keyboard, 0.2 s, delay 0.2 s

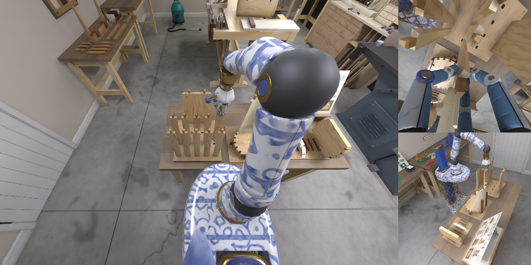R 113 518 456, -1 100 0, 0 0 100, 6, tips 0 -20 146, 6 3 146, -4 3 147. Base. Head 0 58. Camera 861, 0 85 53, 100 0 0

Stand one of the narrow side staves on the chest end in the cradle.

> d16 r7 s1 q8 z3
